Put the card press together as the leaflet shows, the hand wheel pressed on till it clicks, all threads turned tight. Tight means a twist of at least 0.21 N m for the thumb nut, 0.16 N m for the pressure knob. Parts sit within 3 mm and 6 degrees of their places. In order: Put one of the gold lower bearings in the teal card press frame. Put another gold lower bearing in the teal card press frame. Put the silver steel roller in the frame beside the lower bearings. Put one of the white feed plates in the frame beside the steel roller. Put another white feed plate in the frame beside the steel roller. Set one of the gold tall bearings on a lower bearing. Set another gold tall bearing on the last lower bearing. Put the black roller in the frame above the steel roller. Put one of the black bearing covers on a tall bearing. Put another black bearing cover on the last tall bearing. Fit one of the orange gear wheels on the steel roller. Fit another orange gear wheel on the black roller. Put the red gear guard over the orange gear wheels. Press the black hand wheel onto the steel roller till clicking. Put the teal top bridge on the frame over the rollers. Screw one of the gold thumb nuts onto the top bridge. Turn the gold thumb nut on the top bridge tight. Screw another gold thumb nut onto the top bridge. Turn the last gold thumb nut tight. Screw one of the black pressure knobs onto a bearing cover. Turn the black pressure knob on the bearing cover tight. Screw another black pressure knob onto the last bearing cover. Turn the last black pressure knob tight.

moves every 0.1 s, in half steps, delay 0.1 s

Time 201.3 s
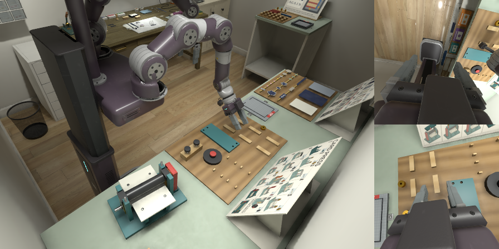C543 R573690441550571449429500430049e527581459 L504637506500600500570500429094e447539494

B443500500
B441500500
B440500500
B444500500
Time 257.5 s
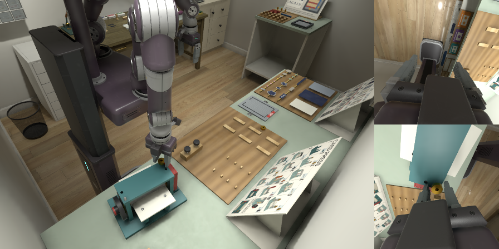C543 R485672376500600500403500523037e485545376 L509637512500600500570500429094e453540501

R498498501502400499500
R498500501502398499500
R498500501499398498500
R498498501499398498500e502500496 Le500502500
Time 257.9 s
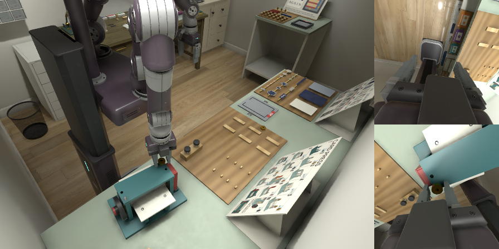C543 R485672376500600500415500447037e485545375 L509637512500600500570500429094e453540501

R498498501500398500500
R498498501500398500500
R498498501500400500500
R500498503500400500500
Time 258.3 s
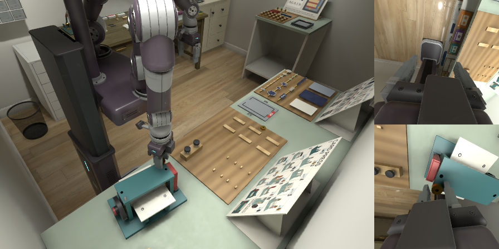C543 R485672376500600500487500401037e485545375 L509637512500600500570500429094e453540501

R500498503499398498500
R498498501499398498500
R497498500500400500500
R498498501500400500500e504500495 Le500502500
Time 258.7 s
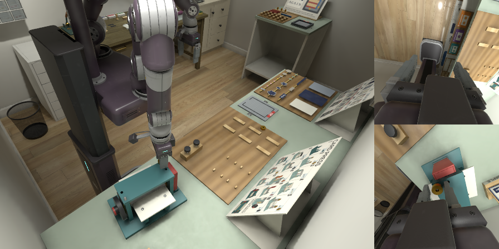C543 R485672376500600500561500421037e485545376 L509637512500600500570500429094e453540501

R498500501499398498500
R498500501499404498500
R498498501500442500500
R498498501500480500500
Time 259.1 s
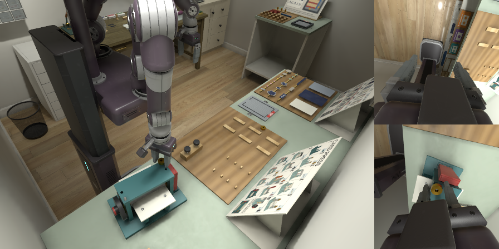C543 R485672376500600500596500471037e485545375 L509637512500600500570500429094e453540501

hold
hold
R498498501500502500463
R498498501500508500500
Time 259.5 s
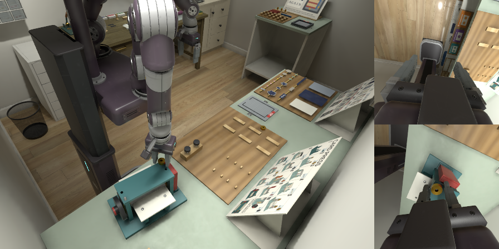C543 R485672376500600500597500474037e485545375 L509637512500600500570500429094e453540501

R498498501500544500500
R498498501500582500500
R498498501498600501500
R498498501498600501500
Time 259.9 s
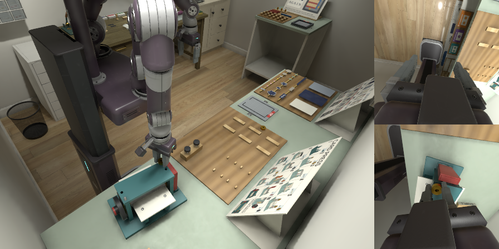C543 R485672376500600500577500436026e485545375 L509637512500600500570500429094e453540501

R498498501500600500500
R498498501500600500500
R498498501501602502500
R498498501501602502500
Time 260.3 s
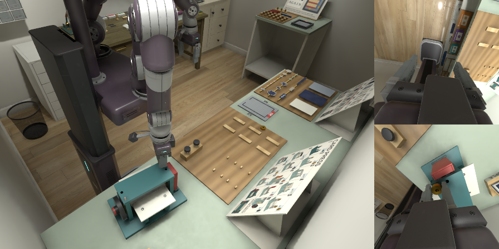C543 R485672376500600500509500400026e485545375 L509637512500600500570500429094e453540501

R498498504500600500500
R498498504500598500500
R498498504500602500500
R498498504500600500500
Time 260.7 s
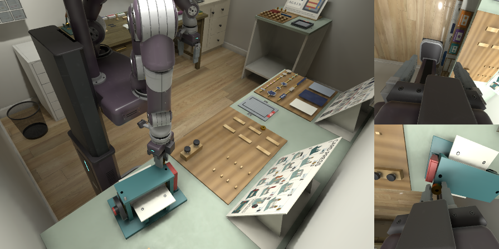C543 R485672376500600500436500423026e485545376 L509636512500600500570500429094e453540501

R498498504500600500500
R498498504501600502500
R498498504501600502500
R499498506500602500500
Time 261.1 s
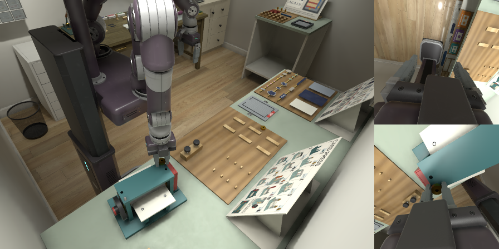C543 R485673375500600500401500490026e485545376 L509636512500600500570500429094e453540501

R501498504500602500500
R501498504500602500500
R500498503500600500500
R500498503500600500500
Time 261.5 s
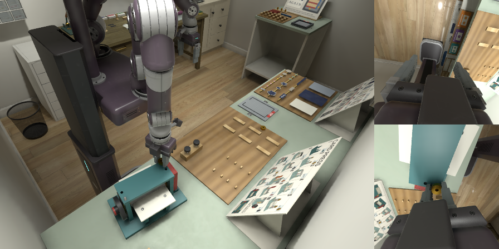C543 R485673376500600500423500563025e485545376 L509636512500600500570500429094e453540501

R500498503500602500500
R500498503500600500500
R500498503500600500500
R500498503500602500500
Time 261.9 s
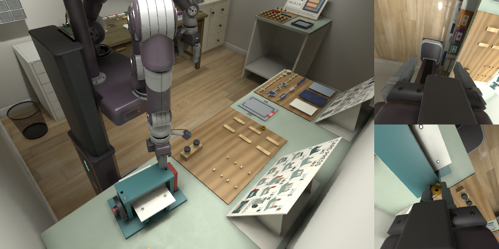C543 R485673376501600500499500600025e485545376 L509636512500600500570500429094e453540501

R500498503501602502500
R500498503501600502500
R500498503500602500500
R500498503500594500512
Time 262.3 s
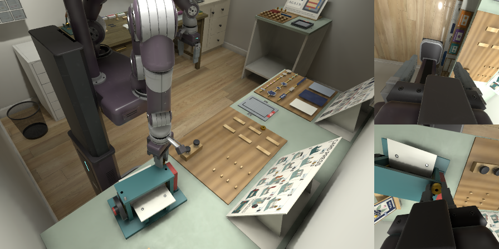C543 R485673376500600500563500578025e485545375 L509636512500600500570500429094e453540501

R500498503501556502500
R500498503500512500500
R498500501499460498500
R498500501500418500500
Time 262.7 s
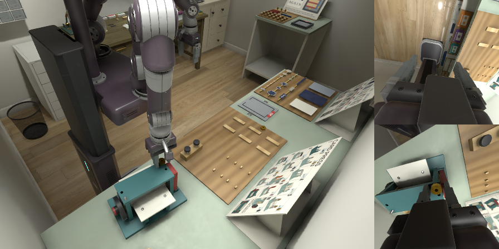C543 R485673376500600500582499557037e485545375 L509637512500600500570500429094e453540501

R498498501500402500500
R500498500499398498500
R498498501499398498500
R498498501500400500500
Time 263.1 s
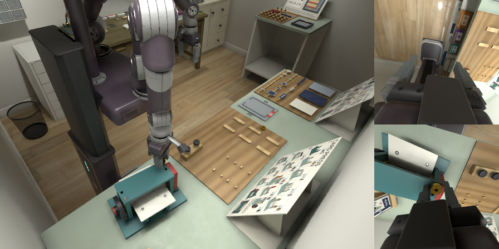C543 R485673376500600500521500598037e485545376 L509637512500600500570500429094e453540501

R498498501500400500500
R498498501500398500500
R497498500500398500500
R498498501502398499500
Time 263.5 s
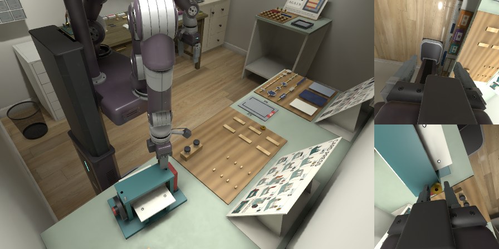C543 R485673376500600500446500584037e485545377 L509637512500600500570500429094e453540501

R498500501502400499500
R498500501500398500500
R498498501500398500500
R498498501500400500500
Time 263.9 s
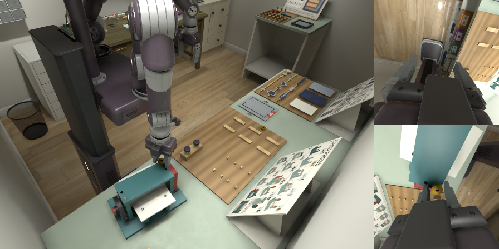C543 R485673376500600500402500521037e485545377 L509637512500600500570500429094e453540501

R498498501500400500500
R498498501502398499500
R498498501502400499500
R498498501499400498500
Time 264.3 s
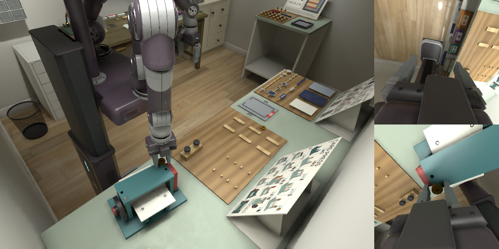C543 R485673376500600501416500446037e485545376 L509637512500600500570500429094e453540501

R498498501499398498500
R498500501500400500500
R500500503500400500500
R500498503500400500500
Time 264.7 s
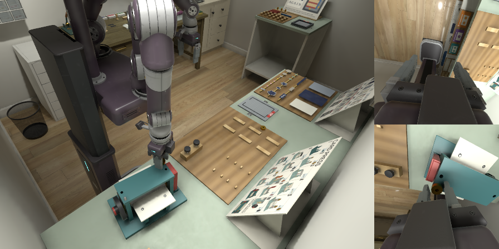C543 R485673376500600500488500401037e484545377 L509637512500600500570500429094e453540501

R498498501500398500500
R498498501499398498500
R498498501499400498500
R498498501500398500500
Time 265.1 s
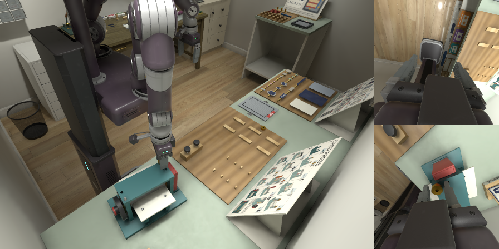C543 R485673376500600500554500416037e484545377 L509637512500600500570500429094e453540501

R498498501500398500500
R498498501500406500500
R498498501500444500500
R498500501500480500500
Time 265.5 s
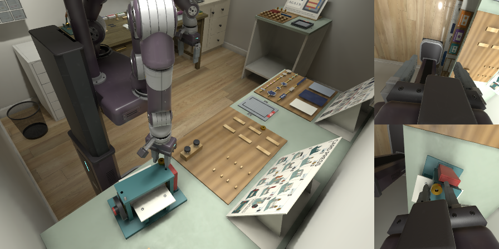C543 R485673376500600500596500471037e484545378 L509637512500600500570500429094e453540501

hold
R498498501
hold
hold
R498498501499500498463
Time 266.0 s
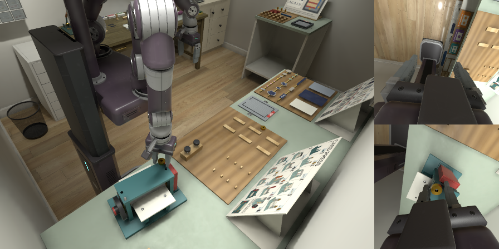C543 R485673376500600500597501475037e485545378 L509637512500600500570500429094e453540501

R498498501499508498500
R498498501500544500500
R500498500500584500500
R498498501500600500500
